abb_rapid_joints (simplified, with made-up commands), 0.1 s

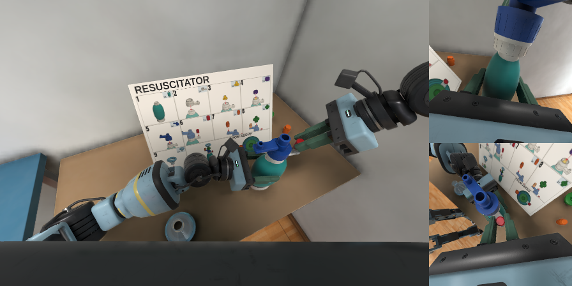R joints 130 72 -99 128 108 -57 156, 426 -205 231, 14 56 -82, 97 -26 -1, 18. L joints 62 17 -64 104 -109 27 -33, 416 -157 124, 12 -98 -17, -99 -13 0, 62. Torso joints 388. Base. Camera 194 0 542, 59 0 -81, 0 -100 0
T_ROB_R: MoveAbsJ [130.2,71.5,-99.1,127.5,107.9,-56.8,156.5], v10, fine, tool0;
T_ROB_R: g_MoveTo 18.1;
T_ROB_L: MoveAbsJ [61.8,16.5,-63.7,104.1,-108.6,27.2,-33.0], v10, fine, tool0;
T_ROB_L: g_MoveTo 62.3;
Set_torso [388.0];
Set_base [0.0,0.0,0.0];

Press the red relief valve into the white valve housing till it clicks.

T_ROB_R: MoveAbsJ [128.7,71.5,-99.7,127.4,106.6,-55.5,156.1], v60, fine, tool0;
T_ROB_R: g_MoveTo 9.5;
T_ROB_L: MoveAbsJ [61.9,16.5,-63.8,103.7,-108.1,27.2,-33.2], v20, fine, tool0;
T_ROB_L: g_MoveTo 59.2;
Set_base [-0.1,0.0,0.0];
